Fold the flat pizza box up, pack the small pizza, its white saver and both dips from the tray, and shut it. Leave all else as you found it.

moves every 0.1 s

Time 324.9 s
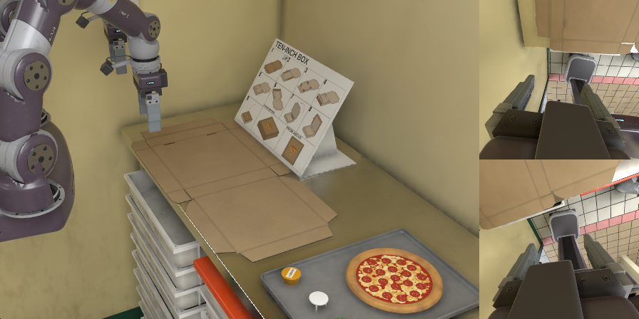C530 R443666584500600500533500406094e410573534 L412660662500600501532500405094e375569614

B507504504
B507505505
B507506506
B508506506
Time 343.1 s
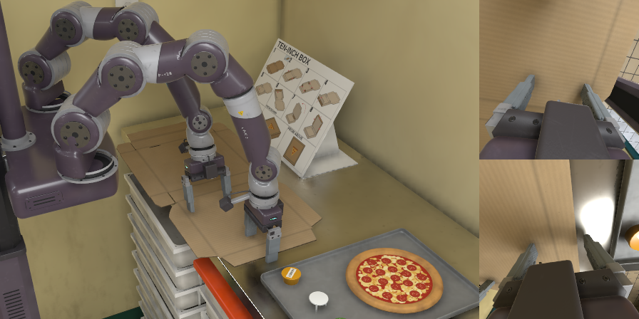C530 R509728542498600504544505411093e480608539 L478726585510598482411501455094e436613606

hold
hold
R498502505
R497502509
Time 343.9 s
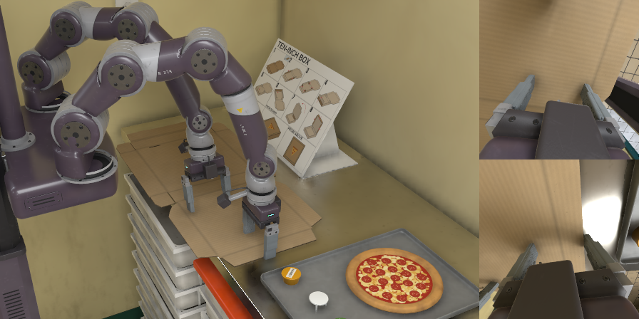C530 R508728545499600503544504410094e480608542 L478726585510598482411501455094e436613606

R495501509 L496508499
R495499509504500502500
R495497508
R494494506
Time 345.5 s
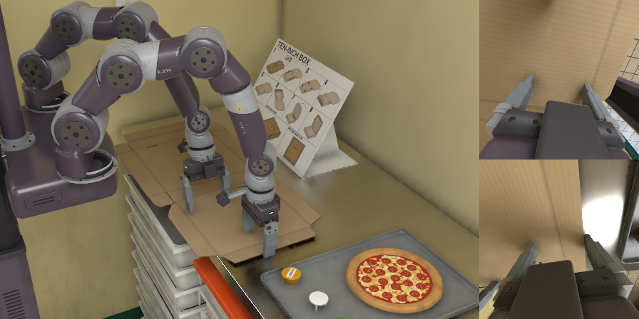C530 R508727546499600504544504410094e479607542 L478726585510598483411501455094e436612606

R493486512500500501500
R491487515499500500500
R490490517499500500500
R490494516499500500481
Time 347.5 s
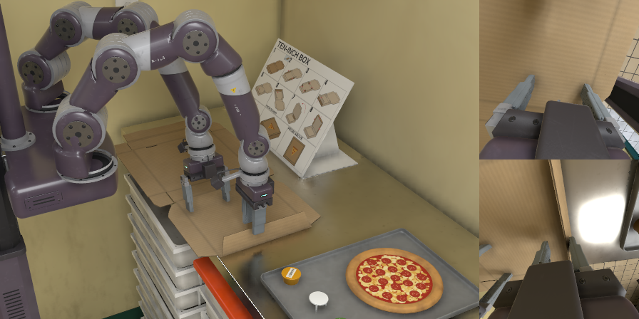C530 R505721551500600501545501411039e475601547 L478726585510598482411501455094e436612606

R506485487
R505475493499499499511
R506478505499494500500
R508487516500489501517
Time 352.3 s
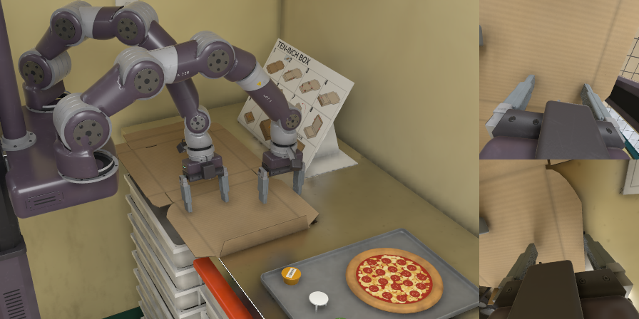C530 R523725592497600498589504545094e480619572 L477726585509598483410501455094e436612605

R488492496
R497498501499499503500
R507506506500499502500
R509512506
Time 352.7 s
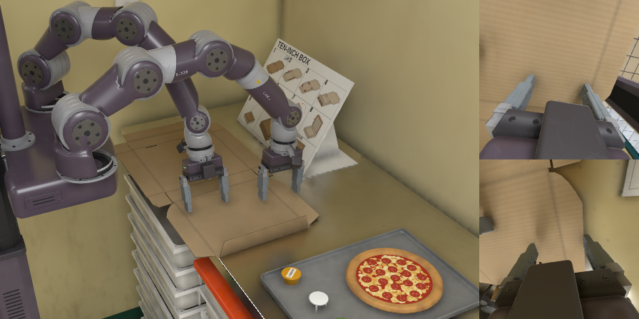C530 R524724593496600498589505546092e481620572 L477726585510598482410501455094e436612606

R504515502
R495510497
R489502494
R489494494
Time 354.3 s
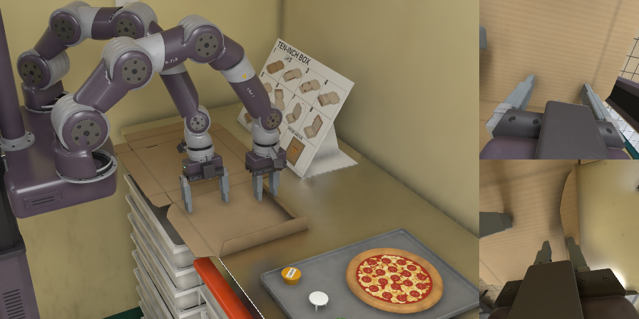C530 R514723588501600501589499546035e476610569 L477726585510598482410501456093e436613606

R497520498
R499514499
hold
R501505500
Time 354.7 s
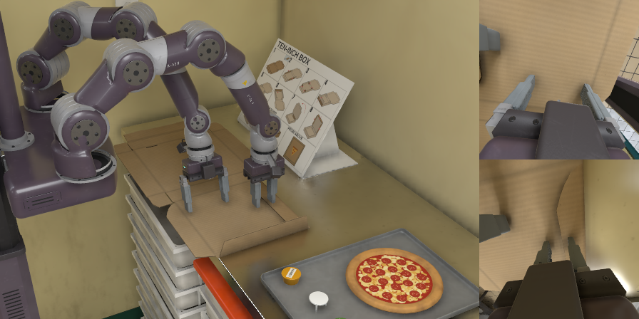C530 R513727587501600500589499546035e477613570 L477726585510598482410501456093e436613606

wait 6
R501503500500500501505
R503494501
R506483503
R510483505
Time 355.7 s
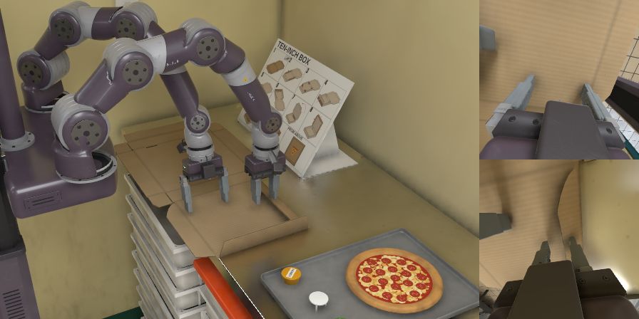C530 R513725588500600501589500546040e476611569 L477726585510598482410501456093e436612606

R512489506
R514495507
R515496507500500500505 L502504500500499500500
R513486506 L501486499503499499500
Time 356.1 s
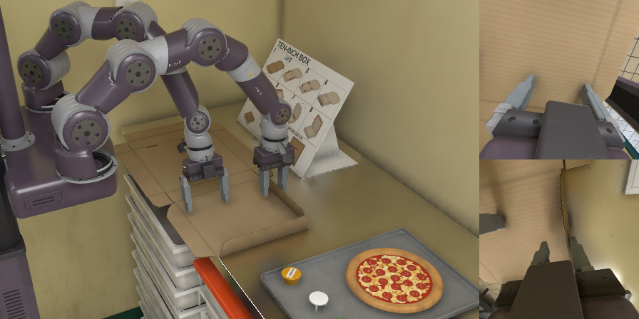C530 R520720591500600500589500546045e477612570 L477726585510598483411501455094e436612605

R508475503500500500523 L497465497506499498500
R493476493503500501500 L486459488508499497500
R480485483506500502524 L473469478510499497500
R475494478508500504500 L468486471510499498500
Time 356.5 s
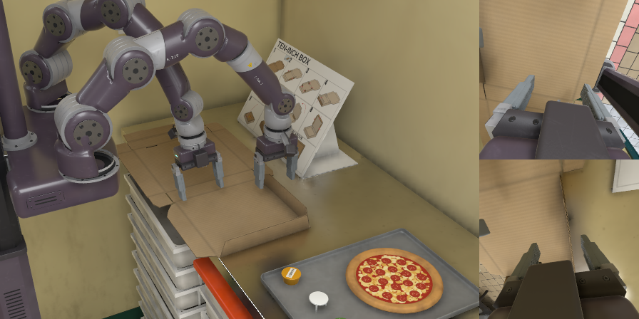C530 R520712589498600503589500546083e475604566 L474714581513599492411508454094e427600599

R476503477510500505500 L469500471508499499500
R483517483509500505500e509503484 L481504483e491502486
R489526491506500504500 L494501495501500500500e497501495
R494526498503500503500 Le500501498
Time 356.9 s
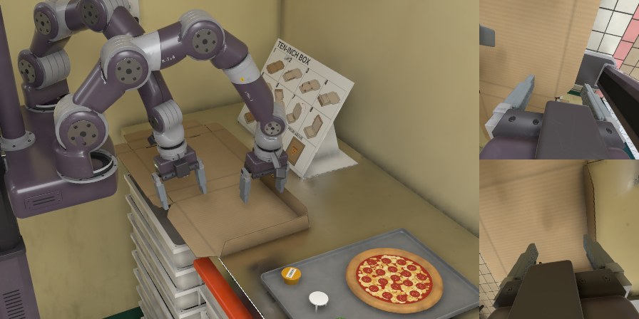C530 R511718580491598518589500546092e477605559 L464713571515599502412514454094e422599592

R497521500
R497516500
R498513499
R499511500
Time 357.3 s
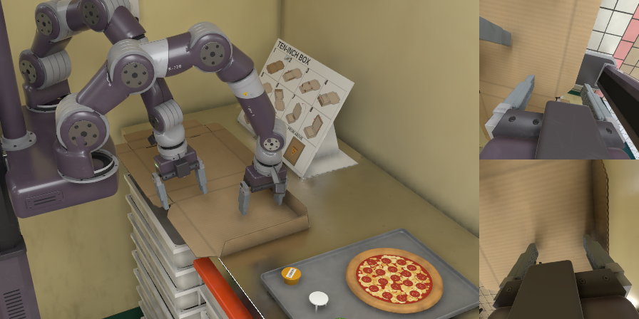C530 R510726580490598518589501546092e480611559 L464713571515599502412514454094e422599592

R499509501
R499507501 L499500501
R498508500500500500500
R498509500
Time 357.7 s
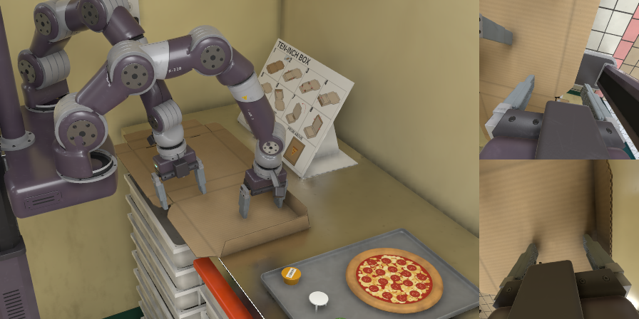C530 R510728580491598518589500546091e481613559 L463713571515599502412514454094e422599592

hold
hold
L499518499
L497535498
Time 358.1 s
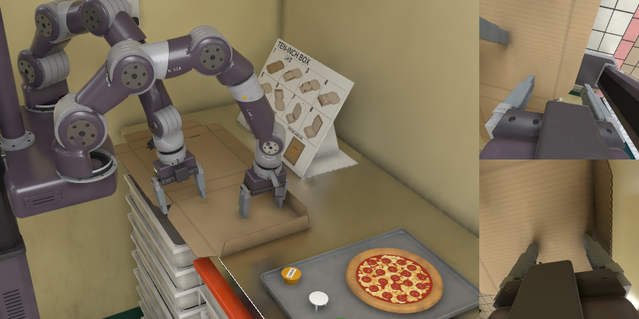C530 R510728580491598518589500546091e481613559 L463718571515599502412514454094e423602591

L499535498
L502526501
L508514505
L513503507
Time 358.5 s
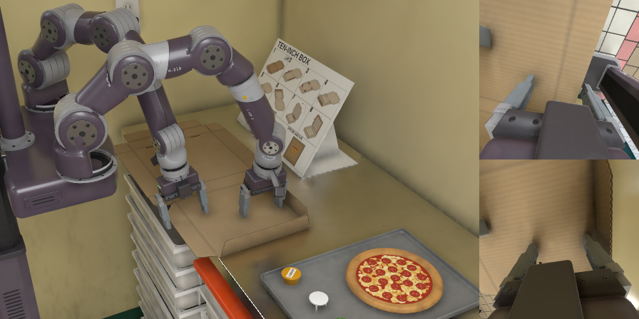C530 R510728580491598518589500546091e481613559 L465728572514599502412514454094e428611589

L510495505
L506489502
L508486503
L510485504
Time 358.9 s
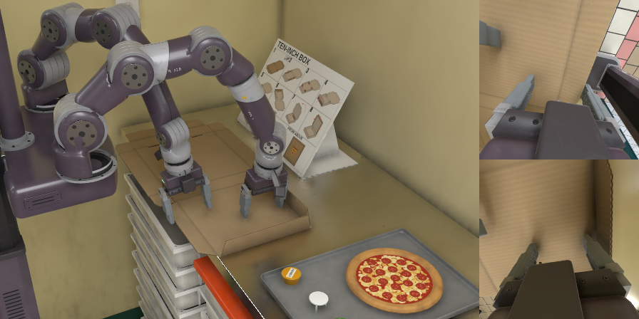C530 R511728580491598518589499545091e481613559 L466725573514599502412513455094e428609590

R496509500500499501503 L512485504499500501500
L515486505498500502500
L517489506498499502500
L517493506498499502481
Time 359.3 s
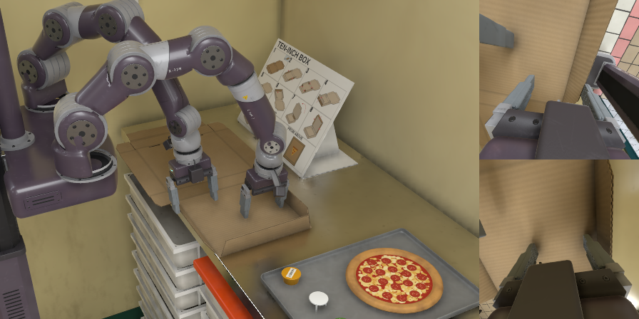C530 R511728580491598518589500545092e481613559 L471719575508600499411506455093e430606594

L514497505498499502500
L511501504499499501474
L509503504499499501500
L509506503499499501480
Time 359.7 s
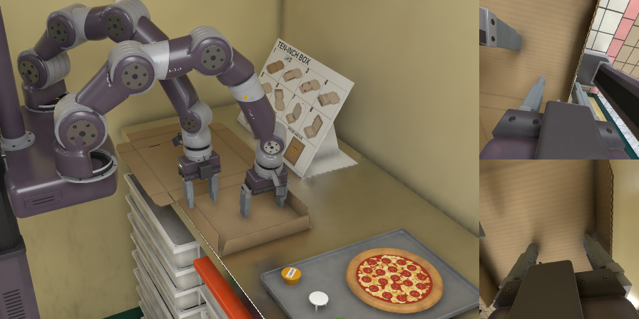C530 R511728580491598518589500545092e481613559 L474719577503600496411501454040e433608597

L507511502499500500500
L505513502499500500500
L503517502
L502519501
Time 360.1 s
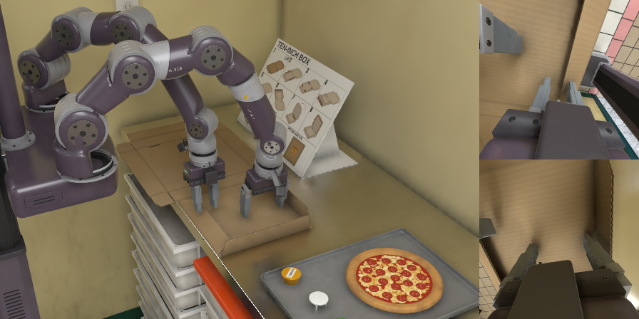C530 R511728580491598518589500545092e481613559 L477724578502600495411500454035e436612597

L500514501
hold
hold
hold
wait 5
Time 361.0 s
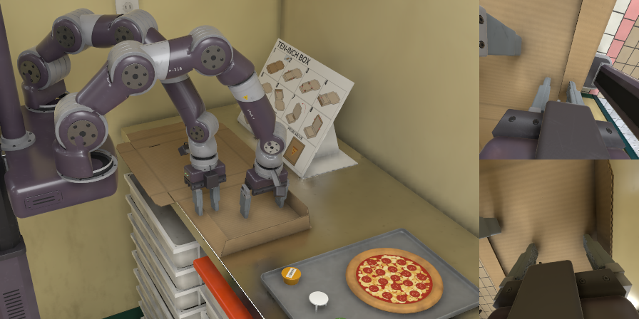C530 R511728580491598518589500545092e481613559 L477726578502600495411500454035e437614597

L497502500500500500505
L495493499
L492483497
L490482495
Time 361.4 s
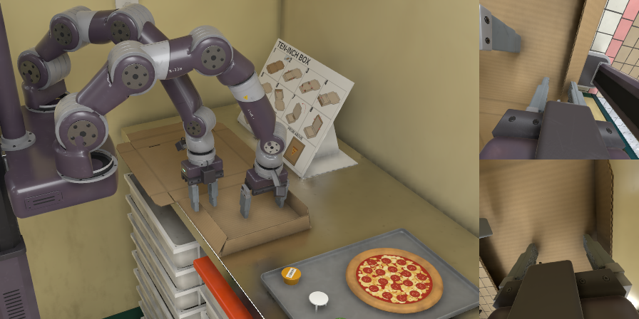C530 R511728580491598518589500545092e481613559 L475721577502600495411500454040e435611597

L488488494
L486494493
L485495492500500500505
L488485494
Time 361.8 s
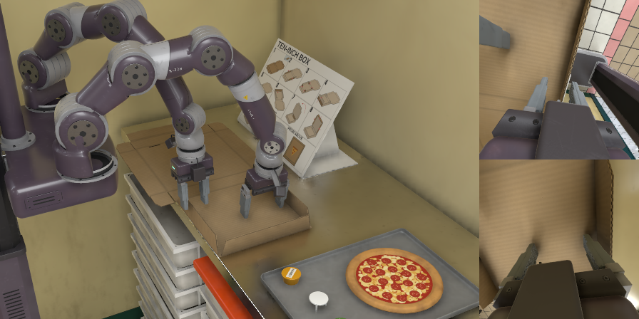C530 R511728580491598518589500545092e481613559 L469718574503600495411500454045e431606595

R495505500 L492475499500500500508
R494486499 L501480518
R492465497 L509491538501500501508
R486457491 L511497547
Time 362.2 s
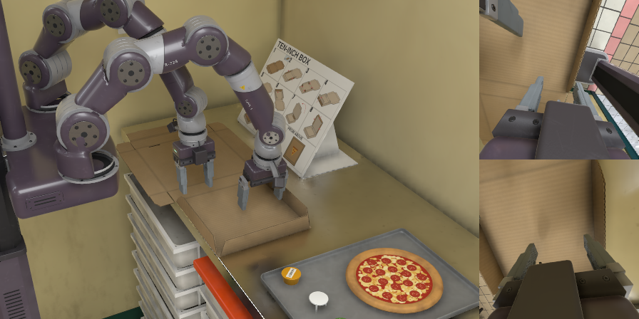C530 R509718579491598518589500546094e478607558 L471711584502600496411500454061e429600601

R475463486 L511499549501500501508
R464479498 L512499549502500501500
R457493515 L513500549502500501507
R458499529 L513501549501500501500
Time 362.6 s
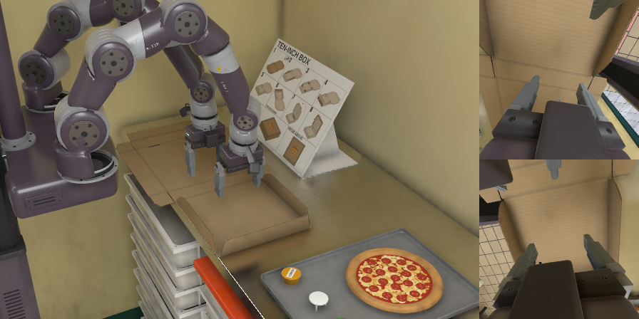C530 R494711581491598518589500546094e468594558 L476711606500600497411499454076e433600613

R462499538 L513500550501500501508
R464499542 L513499550501500501500
R465499542 L513500549501500501508
R465499542 L513500549
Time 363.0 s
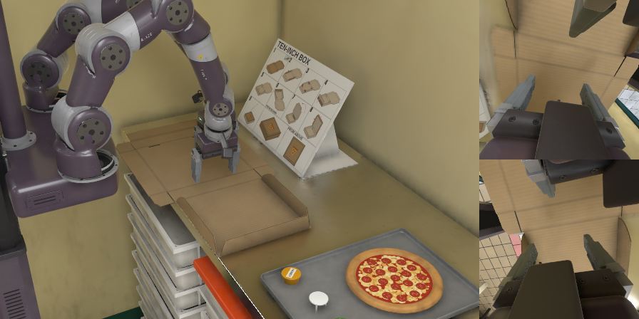C530 R478711599491598518589500546094e459592569 L483711628498600497411497454092e436603625

R466499543 L513500549501500501500
R467499543 L514500549
R468500543 L514500549501500501500
R467501543 L513500549
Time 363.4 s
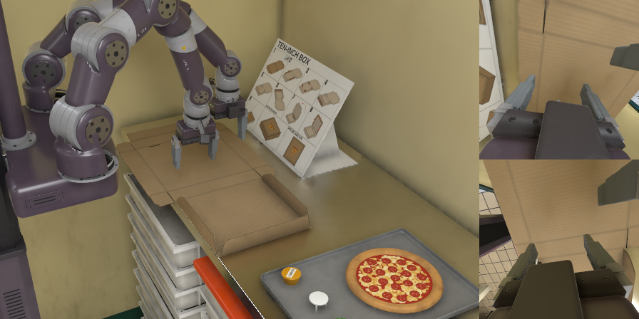C530 R466711615491598517589500546094e450593581 L488711646496600498411495454092e439608638

R468504542 L513501548500500500500
R472515537 L512506545
R478524529 L511512540501500500500
R487524516 L507521525501500500500
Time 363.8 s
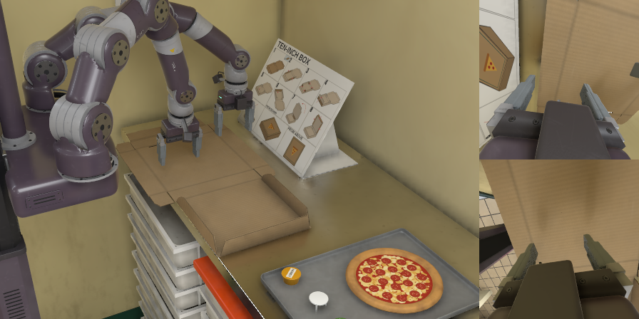C530 R453719632490598517589501546094e444600593 L494714668495600497411494454092e442618649

R495519505 L502528508
R499515500 L500526499
R499513499 L499520498
R499511499 L499515499
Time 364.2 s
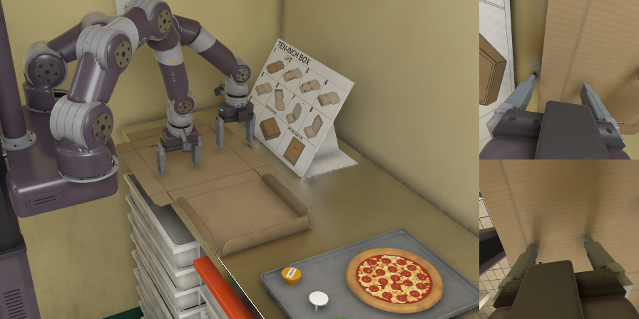C530 R453726633490598518589501546094e445606596 L494724669495600497411494454092e444627651

R500509499 L499512500
R500507499 L499506499
R499508499500501500500 L499503499500500500503
R499509499
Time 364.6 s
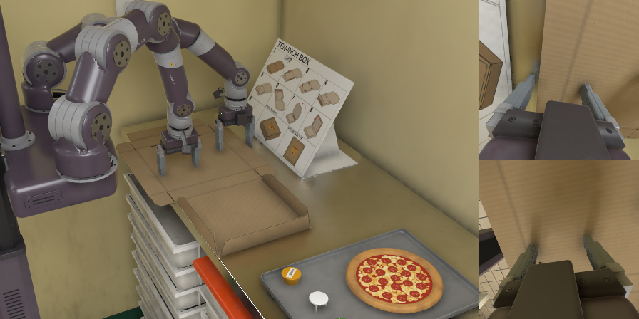C530 R453728633491598519589500546093e445608597 L494727668496600498411496454094e444629651

hold
hold
hold
hold
Re503506505 L498502496e501505501
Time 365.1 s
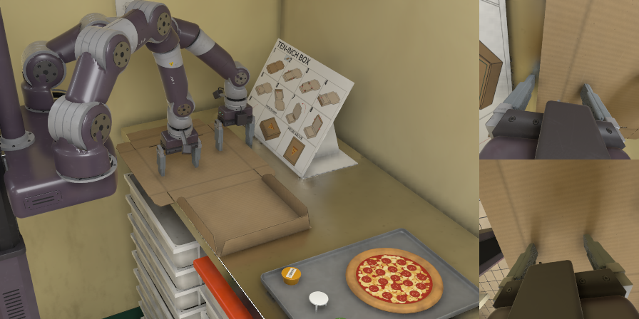C530 R453728633491598519589500546093e445608597 L494727668497600498411496454094e444629651

L495501493499501501500
L491501491
L490502492499501502500
L490502494499501503500
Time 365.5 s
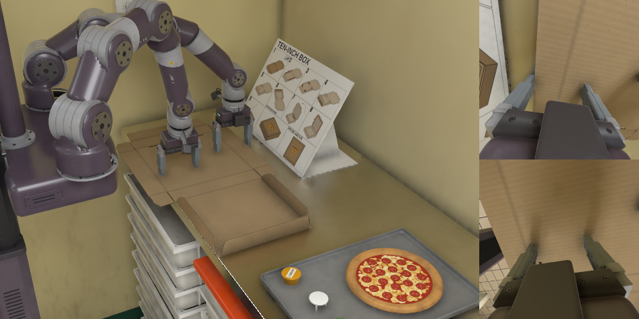C530 R453728633491598518589500546093e445607598 L492727667497600499411497455094e443627650

L489502493
L488500493498500504500
L489497493
L491496494
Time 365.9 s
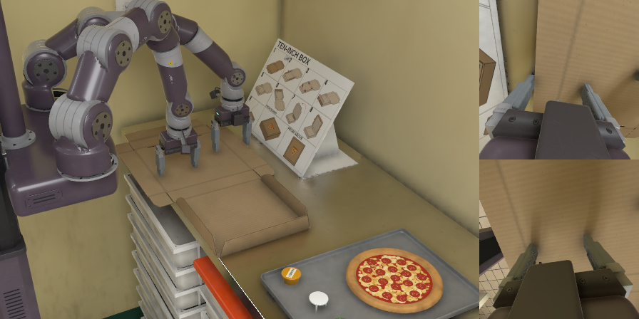C530 R452728632491598518589500546093e445607597 L491726666497600499411497455094e443625649

L491495494
L491493494
L490492493
L489491493
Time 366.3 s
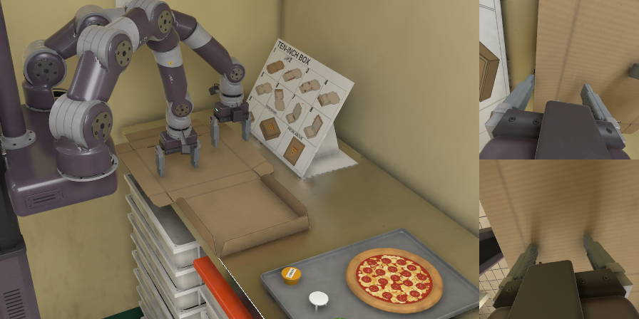C530 R452728632491598518589500546093e445607597 L491722666497600499411496455094e442622649

L490491493
L500500498499501502500
L511510503
L512515505
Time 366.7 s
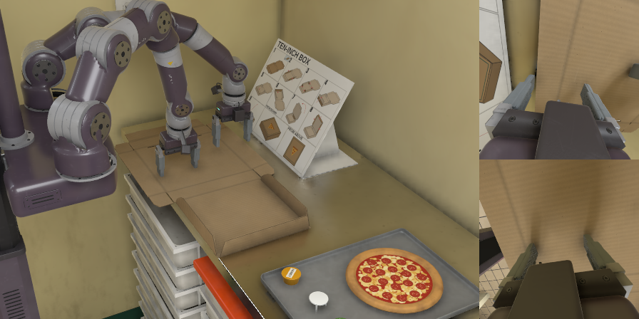C530 R452728632491598518589500546093e445607598 L493723666495600498411495456094e443624649

L504516503499500500500
L494510498
L488501494
L489492494
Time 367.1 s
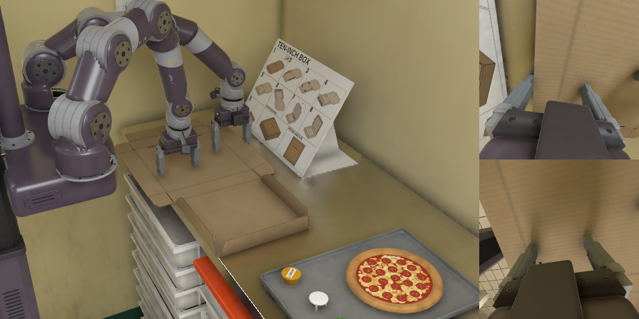C530 R452728632491598518589500546093e445607598 L491726666497600498411496455094e443626649

L489486494
L485484492500500501500
L482485491
L481488490500500500500
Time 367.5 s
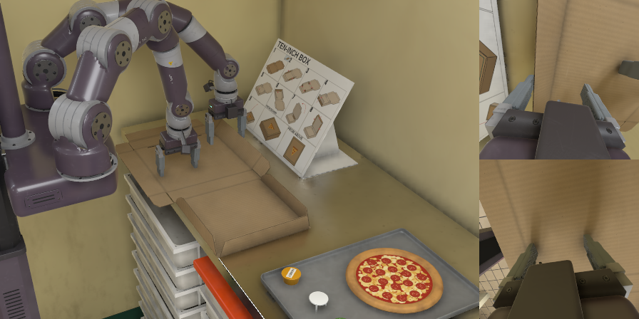C530 R452728632491598518589500546093e445607598 L488719664499600499411499455094e440616648

L481493490501500499481
L484495492
L487497493499500502468
L489501495
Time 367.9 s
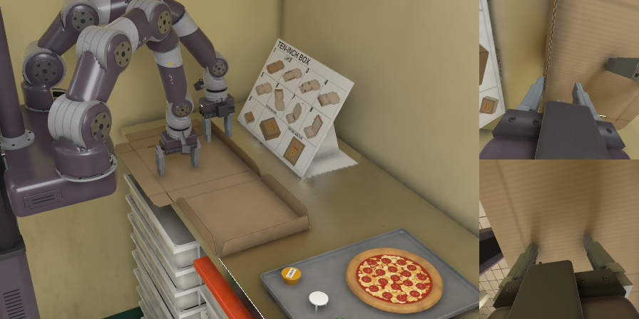C530 R452728632491598518589500546093e445607598 L481716661502600501411502455058e436610646

L490503495499500502482
L490508495
L492511496500500501500
L495509497
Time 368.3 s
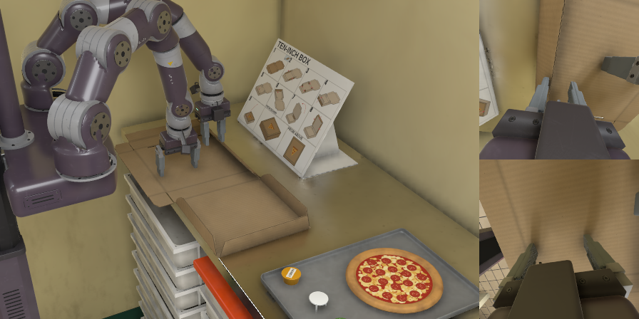C530 R452728632491598518589500546093e445607598 L479719660501600501411501455040e436610645

hold
hold
hold
hold
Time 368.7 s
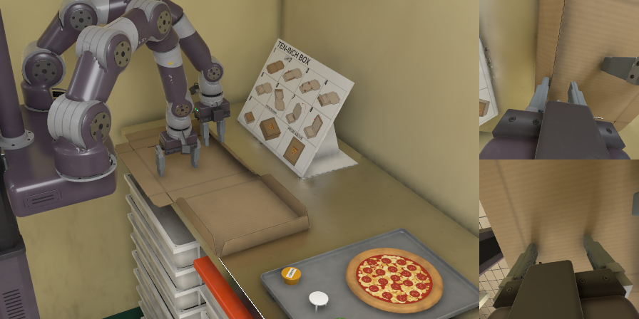C530 R452728632491598518589500546093e445607598 L478719659501600501411502455040e436610645

hold
hold
L494505497
L490506494
